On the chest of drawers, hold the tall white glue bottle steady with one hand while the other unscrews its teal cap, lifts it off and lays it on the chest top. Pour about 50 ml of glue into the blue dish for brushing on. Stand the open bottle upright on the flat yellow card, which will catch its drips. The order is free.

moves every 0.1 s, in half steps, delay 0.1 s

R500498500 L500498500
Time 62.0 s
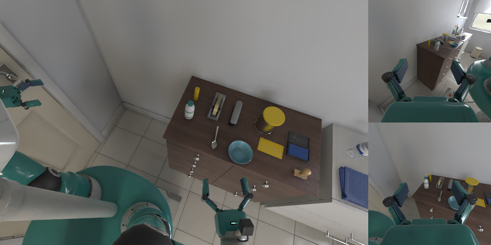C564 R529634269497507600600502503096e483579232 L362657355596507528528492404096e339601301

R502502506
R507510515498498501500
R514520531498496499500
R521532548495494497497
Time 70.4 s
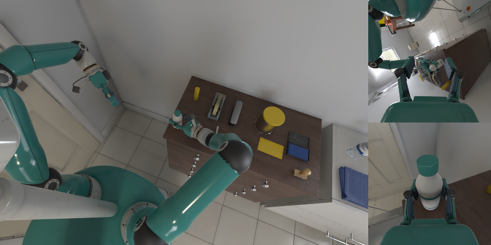C564 R494706355429529563566500575045e535626282 L433669352549565442480574564070e376601325

L577510497549572481494
L577510497546572480500
L575510498544574480500
L575510500542576481500
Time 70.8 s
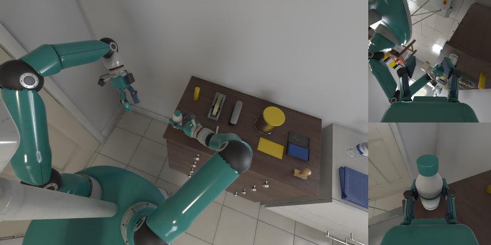C564 R494706355429530563566500575045e535625282 L450671352527580446532545583064e392603328

L577510499540578481494
L577510499537580484500
L577510499537580484497
L575510500535580485500
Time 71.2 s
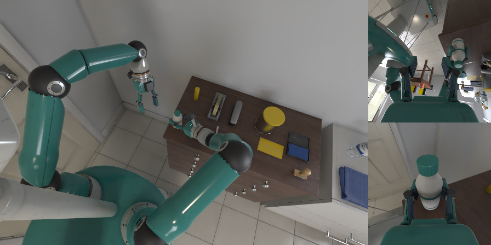C564 R494706355429530563566500575045e535625282 L467674352509591461581516557057e409606326

L575508500534580488497
L575508500534582489500
L575508500533582490500
L567508500529574491500
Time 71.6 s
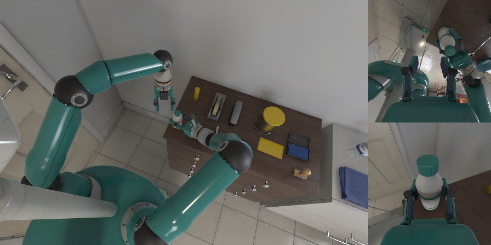C564 R494706355429529563566500575045e535625282 L484677353500598483600500500053e424609322

L556506499524562495497
L540504500518544497500
L525502501511528496500
L512498498505514496500
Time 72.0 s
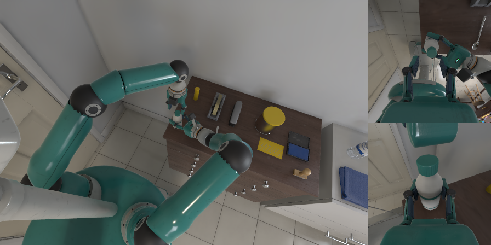C564 R495706354429529563566500575045e535626282 L495679353499600499591500459050e434613317

hold
hold
hold
hold
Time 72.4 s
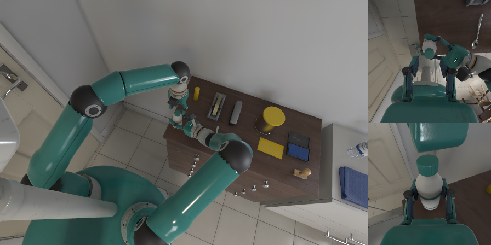C564 R494706355429529563566500575045e535626282 L496679353500600500590500456050e434613317

hold
L498496499
hold
L499496498
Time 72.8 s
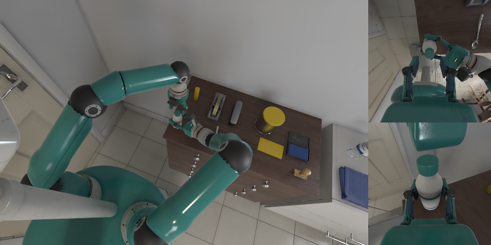C564 R494706355429529563566500575045e535626282 L496678353500600500590500456050e434612317

hold
hold
R499500498 L499502498
R499506498 L498510499
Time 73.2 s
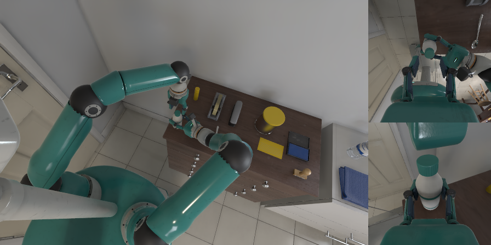C564 R494706355429529563566500575045e535626282 L496678353500600500590500456050e434612317

R499510498 L498522501
R500512500 L500530500500500500496
R500512500 L499536498
R499508498 L500536500500500500492
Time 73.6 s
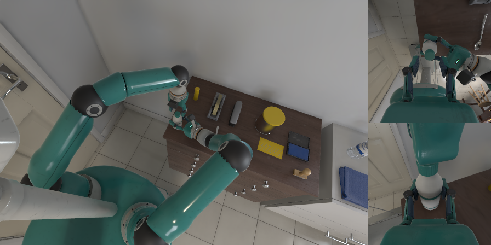C564 R494709355428529563566500575045e536628283 L496684353500600500590500456046e434613317

R499502498 L500530500
L499524498
L499516498
L498508499
